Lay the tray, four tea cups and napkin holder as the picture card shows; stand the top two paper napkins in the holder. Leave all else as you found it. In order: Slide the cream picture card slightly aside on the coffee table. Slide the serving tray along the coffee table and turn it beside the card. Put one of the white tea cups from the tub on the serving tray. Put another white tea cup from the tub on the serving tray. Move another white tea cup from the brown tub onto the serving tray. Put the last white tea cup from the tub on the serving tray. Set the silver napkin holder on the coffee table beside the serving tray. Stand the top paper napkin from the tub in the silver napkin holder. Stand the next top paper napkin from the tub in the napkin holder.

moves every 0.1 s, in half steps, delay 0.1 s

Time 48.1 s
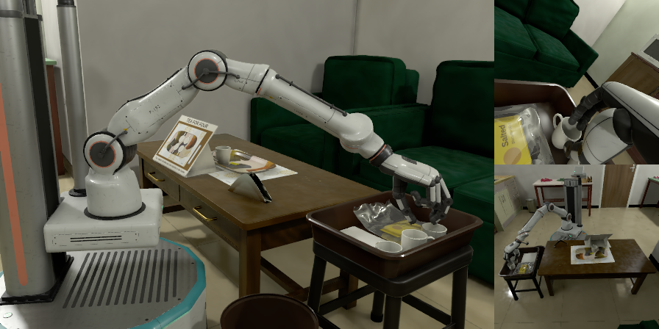C516 R617615525521598494594478473031t521540677i534593678m509593678r486557593l470555585e476520540

hold
R498502499
hold
hold
hold
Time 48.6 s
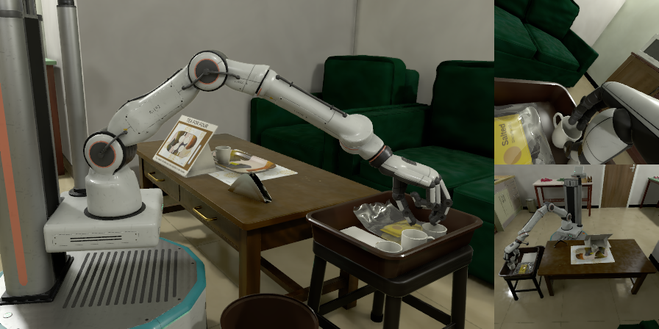C516 R617616524521598494594478473031t521540677i534593678m509593678r486557593l470555585e476520540

R500514500t500504500i500496500m499497500
R502530501t500506500i500494500m499495500
R499534502i500494500m500495500
R499526502t500505500i500494500m500495500
R500514500t500504500i500494500m500495500
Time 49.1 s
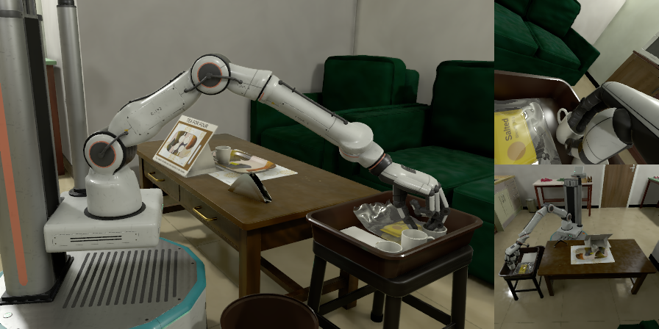C516 R617622525521598494594478473020t521546677i534587678m509588678r486557593l470555585e477523540

Rt500504500i500494500m500495500
Rt500504500i500493500m500495500
R498496499t500504500i500493500m500495500
Rt500504500i500493499m500494500
Rt500499500i499497499m500494500
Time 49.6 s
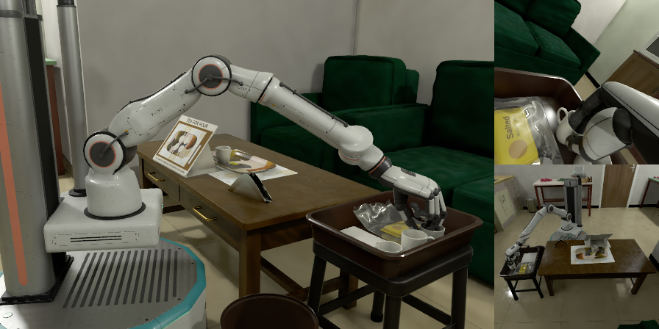C516 R617623525521598494594478473006t521551677i534577679m509580678r486557593l470555585e478523540

Rt501507498i499496498m500497498r500500499l500500499
Rt502515495i498494497m500496496r500500496l501500496
Rt502520493i498491497m499495496
Rt502518494r500500496l501501496
Rm499493497r500500496l501501496
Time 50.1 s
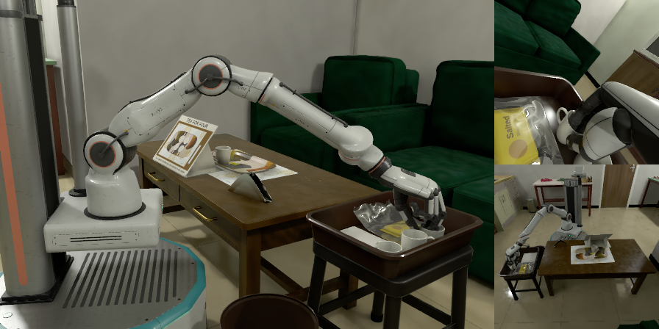C516 R617623524521598494594478473002t521553676i534575678m509578677r486557590l470555581e478523540

R498492499r500501496
R498468499r500501496l500501497
R498438501r500501496l500501497
R493404509
R481392522r499501496l500501497
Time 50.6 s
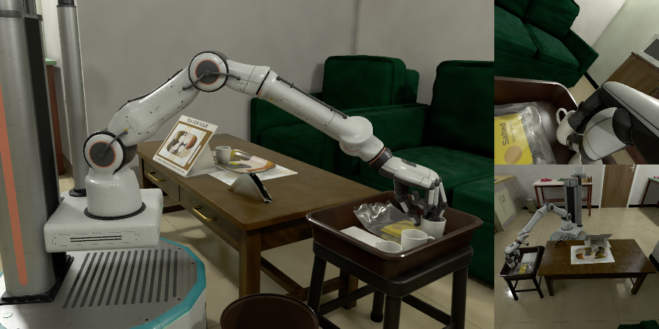C516 R617614525521597494594478473002t521553676i534575678m509578678r486558583l470557576e476521540

R457424557500502500500
R432468589
R421492607499504502500r500502499l500501499
R419494606
R417496606499502502500
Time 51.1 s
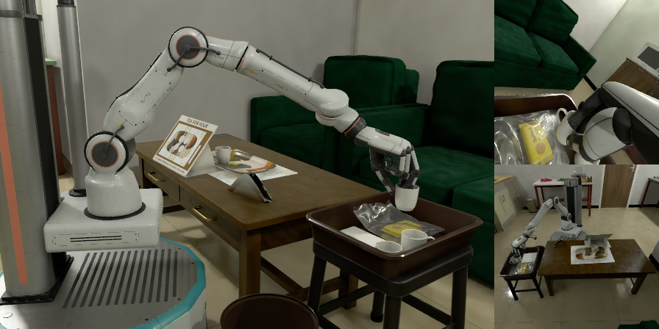C516 R602600545522597493593477471002t521553676i534575678m509578678r486559580l469559573e462506548

R417496606501504502500r499502499
R419498606
R418498608501502504500
R417498606501502504500
R416496607501504502500
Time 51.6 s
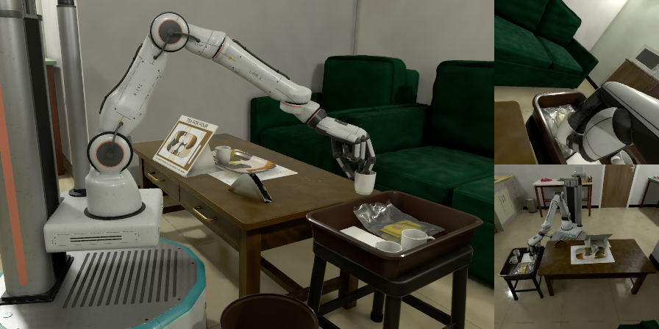C516 R580599573522597493592477468002t521553676i534575678m509578678r485561579l469559572e447497557

R417496606
R419496606501502502500
R419498606501502504500
R419496604499502504500
R417496606501504502500
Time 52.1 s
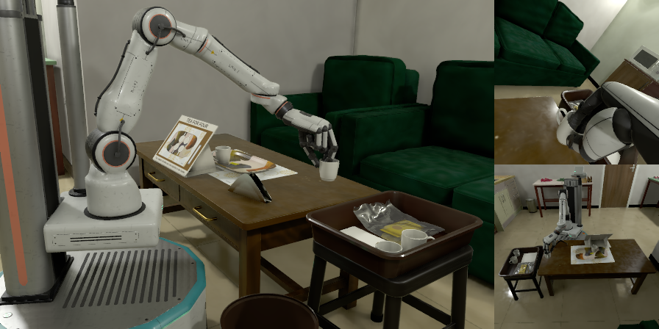C516 R558598602522597492591476465002t521553676i534575678m509578678r485561579l469559572e436493564

R419496606501504502500
R419494606
R419494604501502504500
R419496604
R419496606501502502500
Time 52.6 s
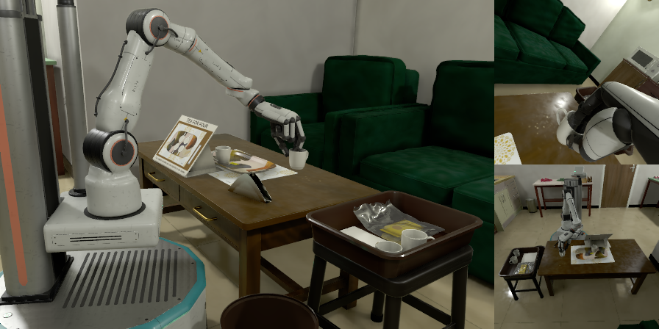C516 R536596631521597491590477462002t521553676i534575678m509578678r485561579l469559572e430494573

R419494604501504502500
R419494606
R421496607499502502500
R419496606500502500500
R419496606502502501500
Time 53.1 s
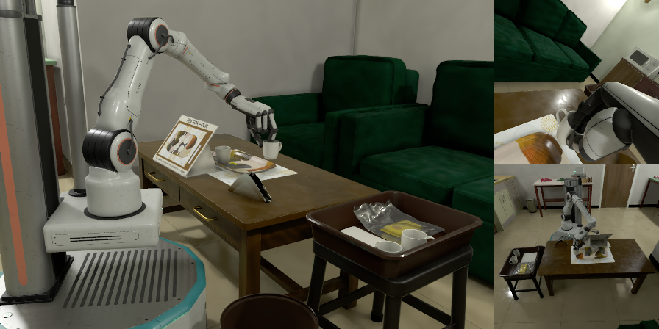C516 R514595659521597490589477460002t521553676i534575678m509578678r485561579l469559572e427499587

R419494606501502502500
R421494605501502502500
R419496606502502501500
R422502603502502501500
R426514596502502501500
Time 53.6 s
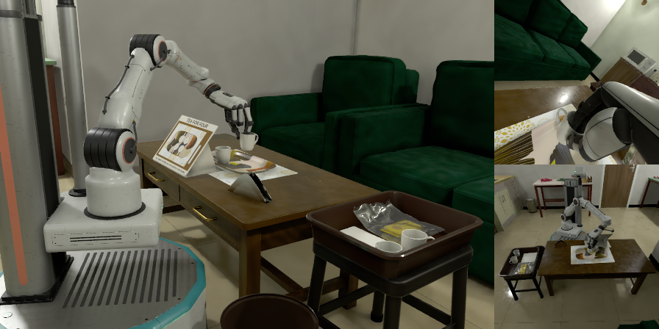C516 R492593688521597490587477457002t521553676i534575678m509578678r485561579l469559572e422510605

R454544562
R480572528
R496568505502500501500
R500550500
R502524499
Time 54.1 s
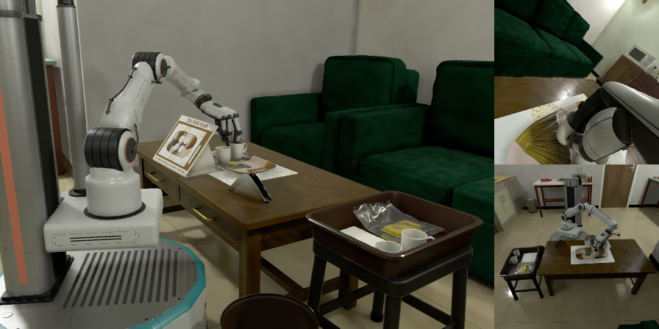C516 R483607699521597490587477456002t521553676i534575678m509578678r485561579l469559572e420524618

R501506498
hold
R500500500
hold
Rt502513496i498494498m500495498
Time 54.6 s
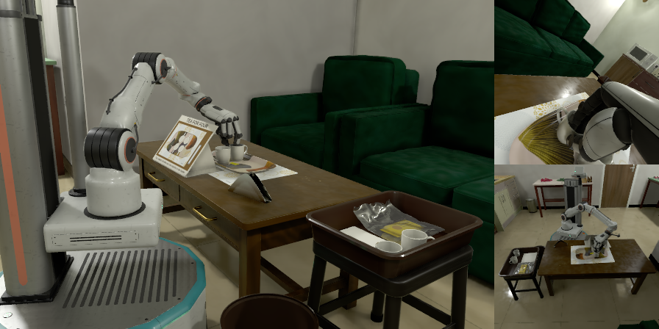C516 R483609700521597490587477456002t521553676i534575678m509578677r485561579l469559572e420524618

Rt501504499i499498499m500498499
Rt500499500i500501500m500501500
Rt500499500
Rt500498500i500502500m500502500
Rt500498500i500503500m500503500
Rt500494500i500508500m500506500r500499502l500499502
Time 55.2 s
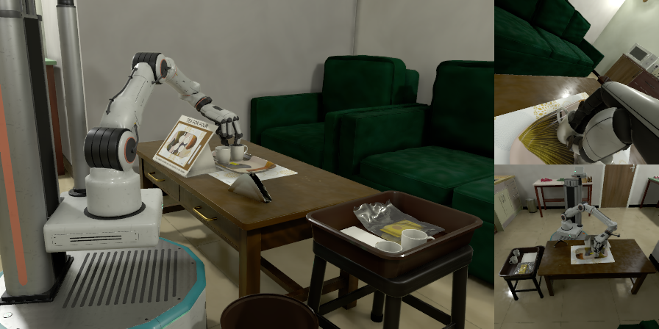C516 R483609700520597490587477456007t521550676i534577678m509580678r485561579l469559572e420524618

Rt501493500i501513501m500510500r500500505l500500504
Rt501495500i500510500m500507500r500499506l500499505
Rm500503500r500499504l502497508
Ri500501499r501496506
Rr500498506
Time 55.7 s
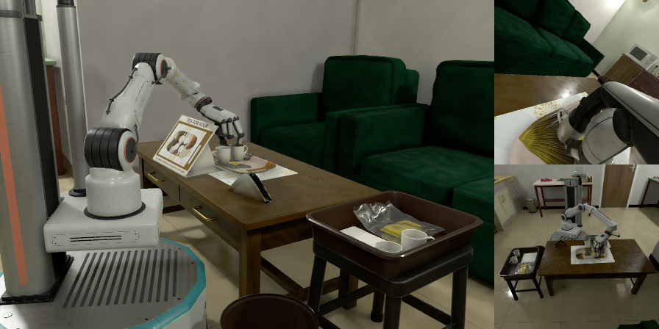C516 R483609700520597490587477456024t521544676i534590678m509589678r486559586l469556580e420525618

Rr500498505l500500503
Rr500500503l500500502
Rr500500502
hold
Rr500500501
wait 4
R499498498
hold
hold
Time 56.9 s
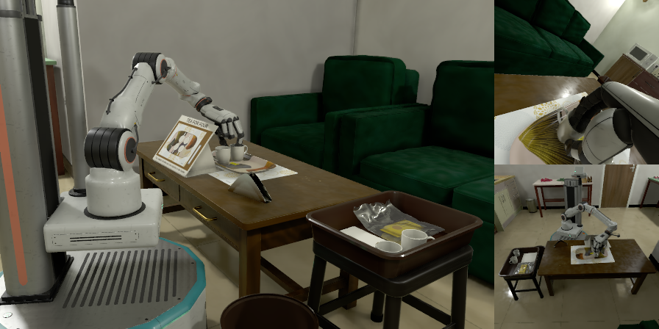C516 R483609699520597490587477456025t521543676i534590678m509589677r486557593l469556584e420524618

R501498498
R501482498t500496500i500504500m500504500
R501454498
R506426485500502500500
R517410461
R533424432500504500500
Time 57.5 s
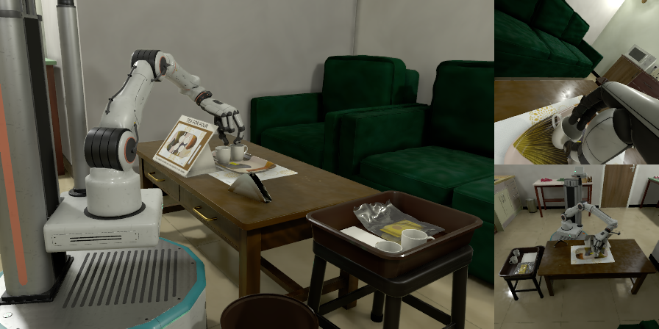C516 R484600698520597490587477456032t521540676i534593678m509593677r486557594l469556584e420521616

R547464405498508499500
R554498386498510499500
R556508381498510499500
R555508383498510499500
R558510381497510497500
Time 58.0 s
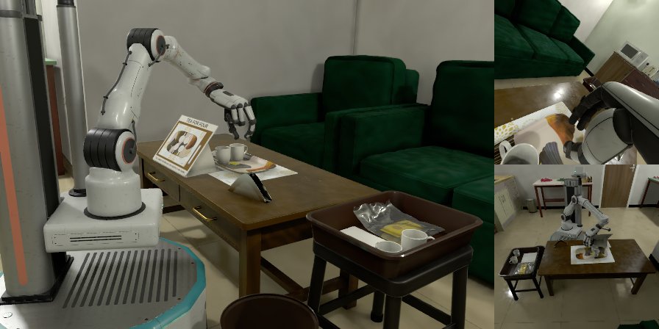C516 R496591673520597489584477450033t521539676i534593678m509593678r486557594l469556584e423505598

R556510383497508497500
R556510381498510499500
R556510383498510499500
R558510381497510497500
R557510383497510497500
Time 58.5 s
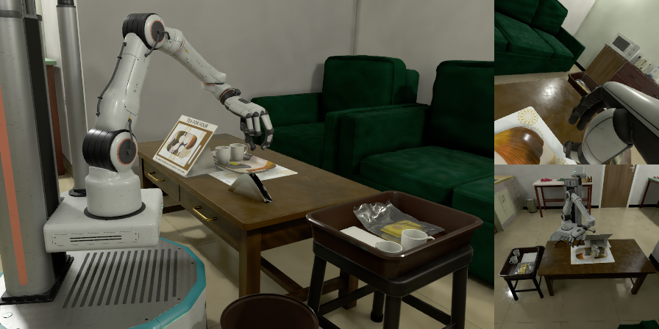C516 R512595641519597487579477444033t521539676i534593678m509593678r486557594l469556584e425496582

R557510383499510498500
R555510383499510498500
R555510383497510497500
R557510383497508497500
R557510383497508497500
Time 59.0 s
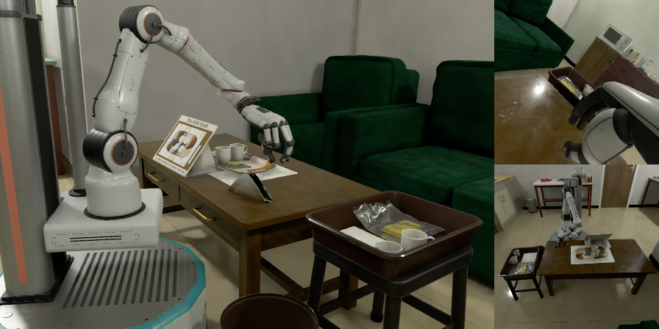C516 R528598608519597484574476437033t521539676i534593678m509593678r486557594l469556584e427492569

R558510381497510497500
R558510381499510498500
R557508383499510498500
R557508383497510495500
R557510383497508495500
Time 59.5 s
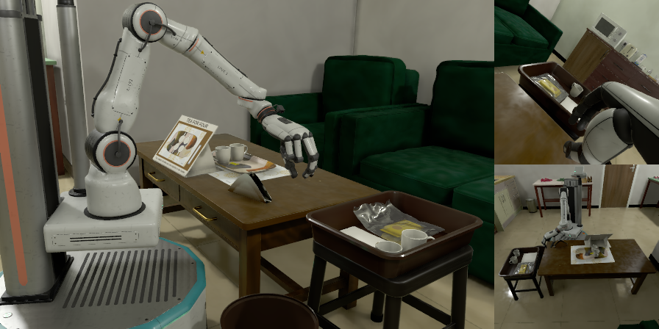C516 R543601576517597483569475432033t521539676i534593678m509593678r486557594l469556584e431491562

R558510381497508497500
R558510381497510497500
R558508381497510495500
R558510381497510497500
R558510381497510497500
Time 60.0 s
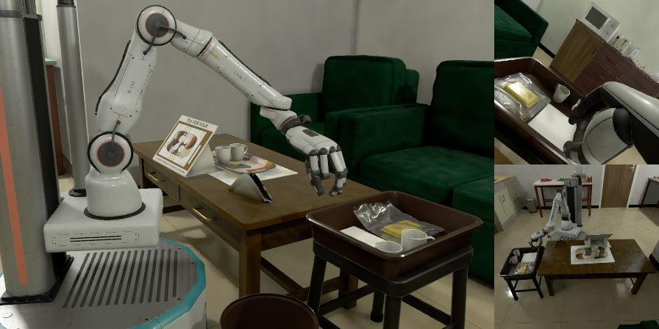C516 R559604544517597480563474427033t521539676i534593678m509593678r486557594l469556584e440493556

R557510383497508497500
R558510381497508495500
R557512385495508495500
R553518390495508496500
R543528414497508497500
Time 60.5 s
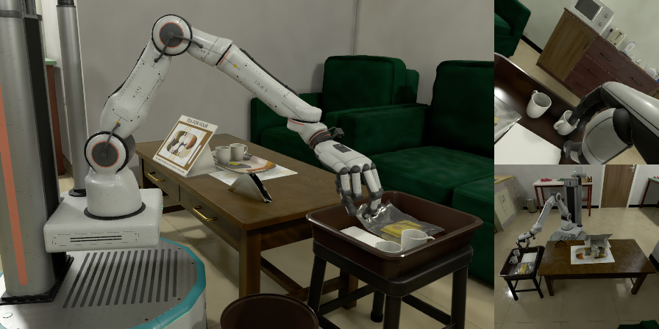C516 R574607512516596478557473422033t521539676i534593678m509593678r486557594l469556584e453500547

R524542451
R512540480
R504520495
hold
hold
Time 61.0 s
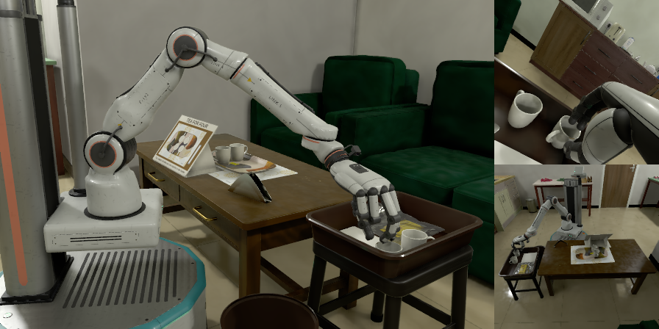C516 R580616499516596476554472421033t521539676i534594678m509593678r486557594l469556584e462506543

hold
R500500500
hold
R499500502
hold
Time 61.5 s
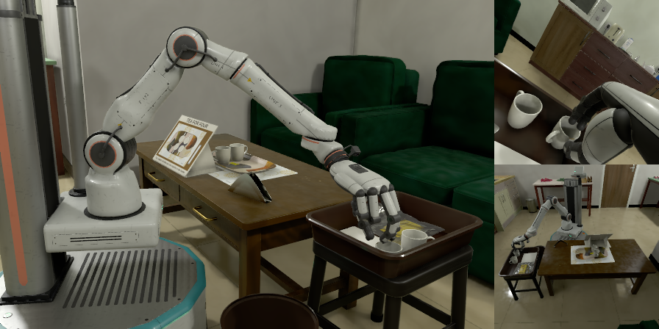C516 R580616499516596476554471421033t521539676i534594678m509593678r486557594l469556584e462506543

hold
R500498500
hold
R500502500t500503500i500498500m500498500
R502514501t500505500i500496500m500496500
R506528500t500505500i500496500m500496500
R504534501t500504500i500496500m500496500
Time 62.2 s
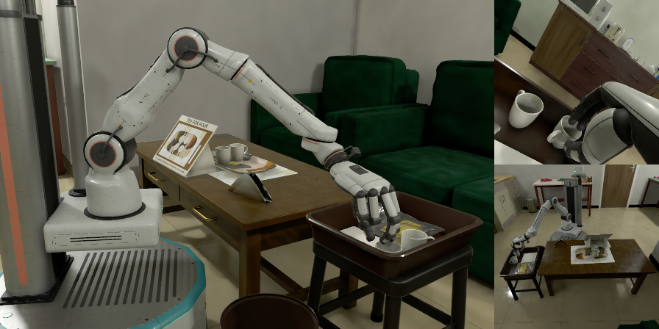C516 R581617499516596476554471421028t521542676i534592678m509591678r486557594l469556584e463507543

R500528500t500504500i500496500m500496500
R500514500i500496500m500496500
Rt500504500i500495500m500496500
Rt500504500i500495500m500496500
Rt500504500i500495500m500496500
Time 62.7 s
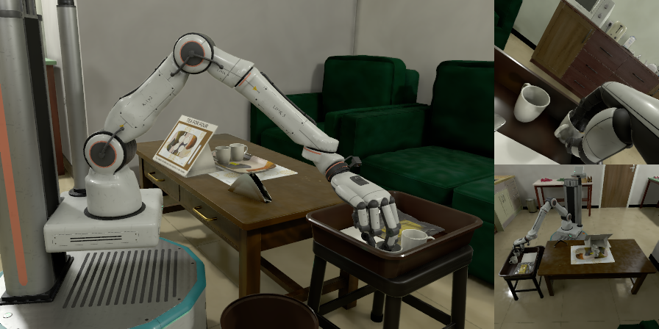C516 R582623499516596476554471421015t522548676i534585678m509585678r486557594l469556584e466510543

Rt500504500i500495500m500496500
Rt500504500i500495500m500496500
Rt500499500i499499500m500495500
Rt500503499i499498499m500499499
Rt501510497i499495498m500498498r500500498l501500498
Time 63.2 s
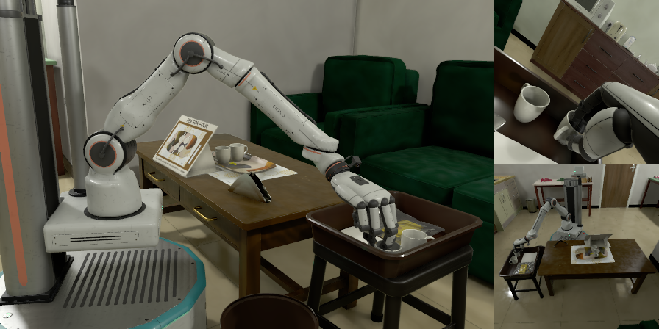C516 R582623499516596476554471421007t522551677i534579679m509579678r486557594l469556584e466510543

Rt501517494i499492497m499496497r500500496l501501496
R498498499t502518494i498491497m499493497r500500496
R498492499r500500496l501501496
R498468499t502515495r500500496l501501497
R498436501r500501496l501501497
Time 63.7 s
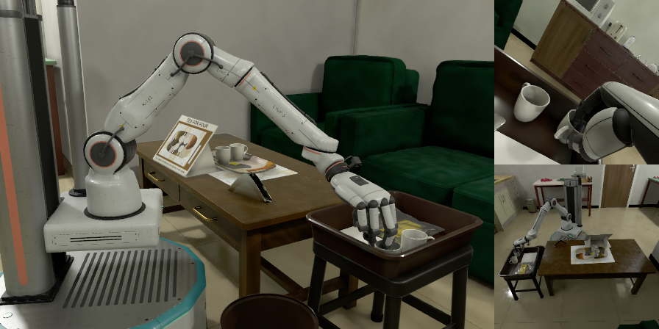C516 R581623499516596476554471421003t521554676i533578678m509579677r486557589l470557580e466510543

R496402507500498500500r500501496l500501497
R488390520502492501500
R467412553507478506500r499501496l500501497
R444450588512462510500
R436472605511456511500t501516495r499501497l500501497
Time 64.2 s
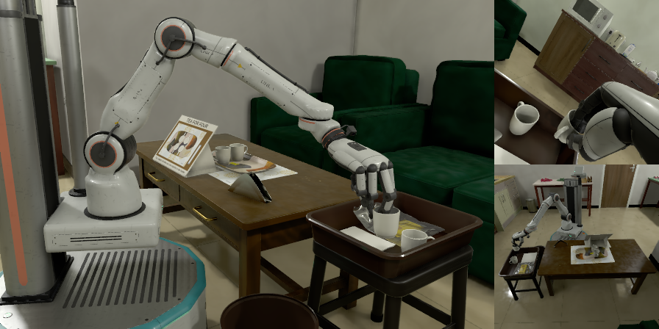C516 R578601505516596479560474425003t521554676i533578678m509579677r486558583l470558575e452499544

R432474610509454511500
R433478612509454511500r500502498
R432480610507454510500
R432482610507454510500
R434482610506454510500
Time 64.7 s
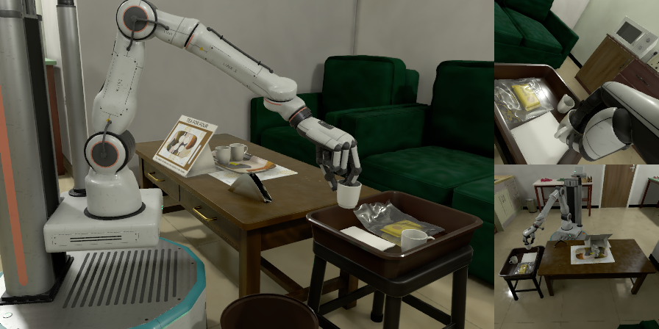C516 R560595536513599492588485456003t521554676i533578678m509579677r486560580l469559572e428489547

R433486612504452509500
R433488612504452507500
R433490614504454507500
R433490614503454505500
R430492616503452505500
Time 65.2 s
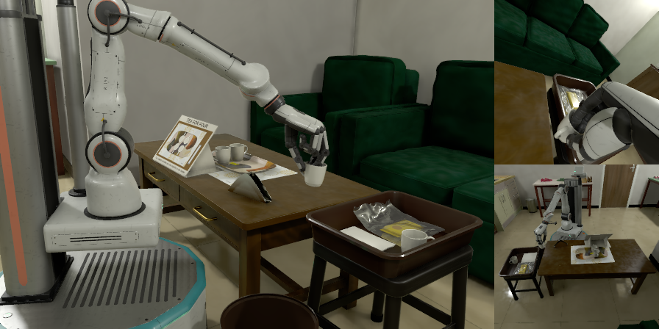C516 R542591566509600498600491497003t521554676i533578678m509579677r486560579l469559572e411486547

R430494616503454503500
R430496616504454501500
R430498616506452502500
R432498616506452500500
R430500616507454498500
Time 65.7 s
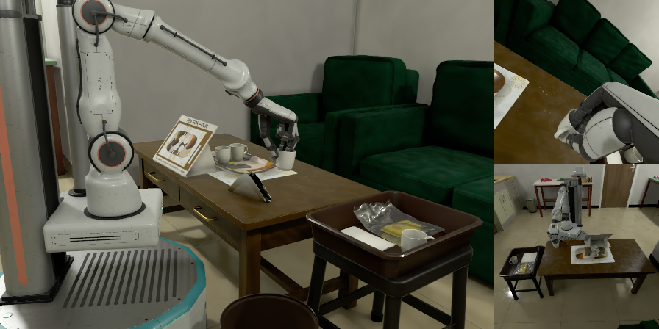C516 R523589598508600501591492540003t521554676i533578678m509579677r486560579l469559572e402486545

R429502613507454496500
R429502613509454496500
R432504612511454497500
R432506612511454497500
R432508610514454496500
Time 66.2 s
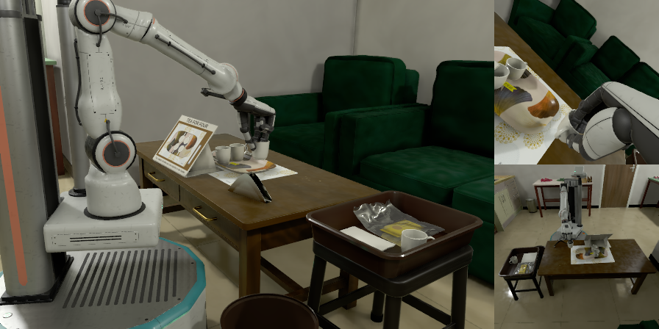C516 R505590629511599509565486575003t521554676i533578678m509579677r486560579l469559572e402486544

R433508608516454496500
R436514605518456497500
R440524597518458497500
R461550566515472500500
R484574529510488503500
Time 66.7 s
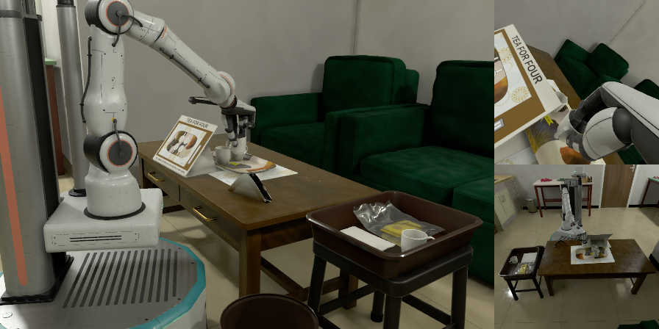C516 R487594658509597524528474593003t521554676i533578678m509579677r486560579l469559572e412487552

R495572505
R499552498504500501500
R501528498
hold
hold
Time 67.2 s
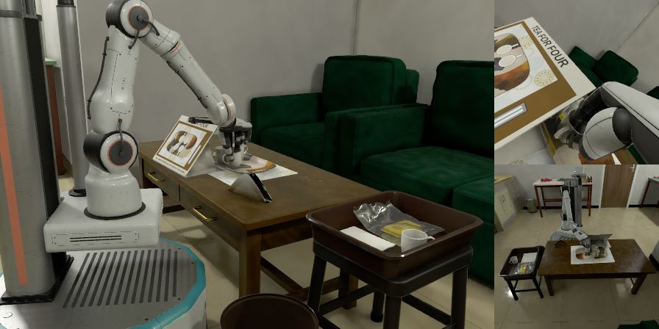C516 R485609662507596528523471593003t521554676i533578678m509579677r486560579l469559572e421489560

R498498499i499494498r500501500
Rt500513496i499495498m500495498
Rt500505498i500498499m500498499
Rt500499500i500500499m500501500r500499500
Rt500499500i500501500
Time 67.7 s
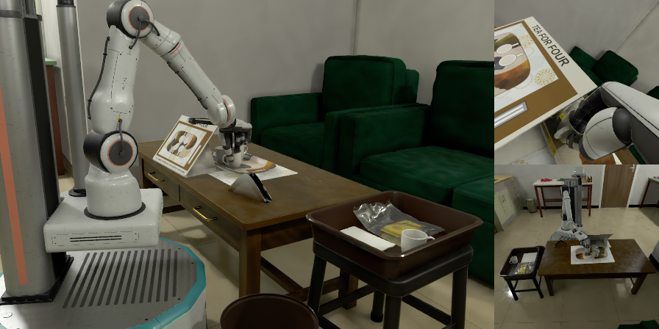C516 R485609662507596529523471593004t521554676i533578678m509579677r486561580l469559572e421489560

Rt500499500i500502500m500502500
Rt500498500i500502500m500502500
Rt500495500i500506500m500505500r500500501l500499501
Rt501491500i500510500m500509500r500498506l501498505
Rt501494500i500508500m500507500r500499505l500498504
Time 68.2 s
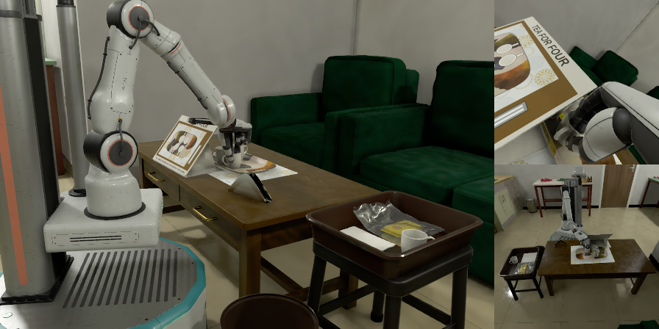C516 R485609662507596529523471593012t521550676i534582678m509583678r486560580l469559572e421489560

Ri500504500r500498509l501498508
Rl500499505
Rr500499506l500500504
Rl500500502
Rr499500503l501500502
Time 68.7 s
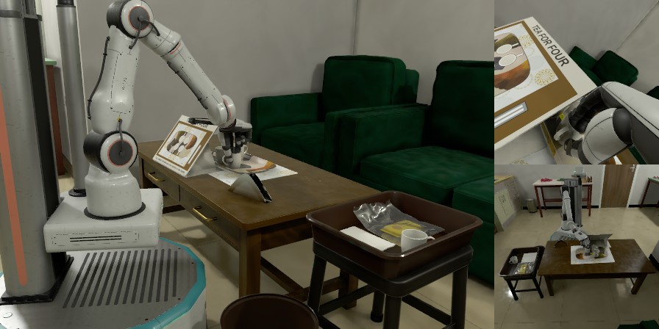C516 R485609662507596529523471593025t522544676i534590678m509590678r486557592l469556582e421489560

Rl501500502
Rl501499502
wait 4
R499468498t500496500i500503500m500503500
R504442493
R527440464500502500500
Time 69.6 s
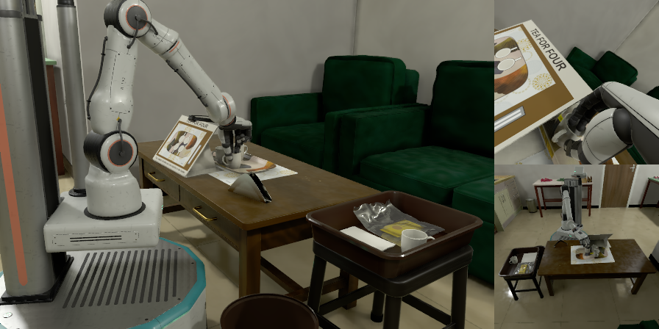C516 R485605662507595529523470593029t522541676i534592678m509592678r486557594l470555585e420488559

R548458432500506500500
R566478411502508501500
R573498400502508501500
R577510395500508500500
R578510393500508500500
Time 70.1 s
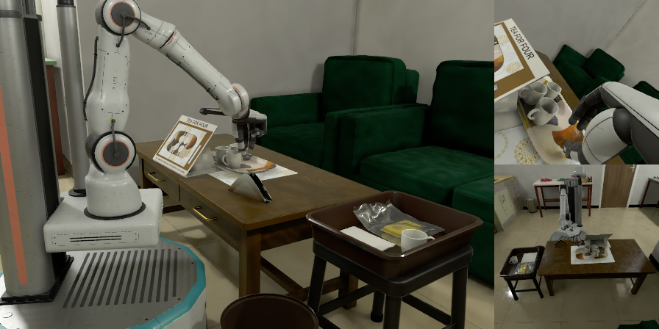C516 R500598642509595530529469591032t522540676i534593678m509593678r486557594l470555585e415487552

R577510395500508500500
R578510393498510499500
R577510395498510499500
R577508395498510499500
R577508395499508498500
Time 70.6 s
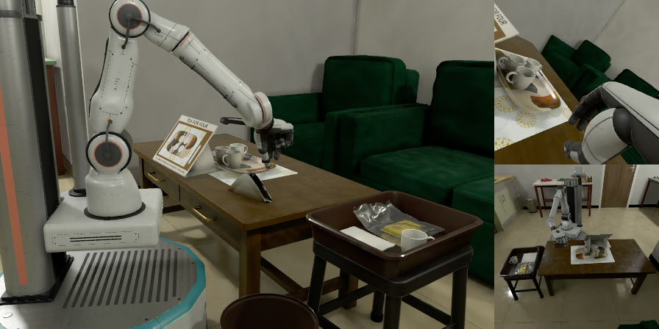C516 R521600613512595530536467587032t522540676i534593678m509593678r486557594l470555585e424488550

R577510395501508498500
R577510395500510500500
R577508395498510499500
R577508395499510498500
R576508397501510498500
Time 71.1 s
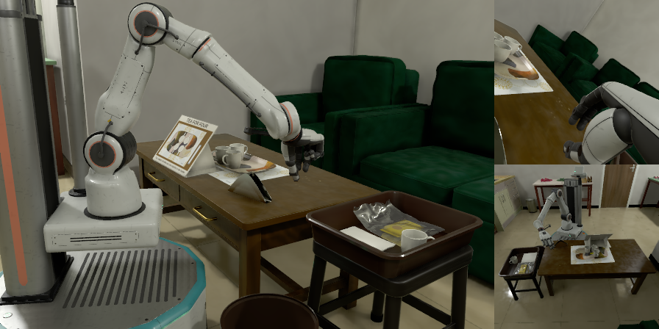C516 R543602585515594530543466584032t522540676i534593678m509593678r486557594l470555585e439493544

R576508397501510498500
R577508395501510498500
R574506398499510498500
R575506396499510498500
R574506398501510498500
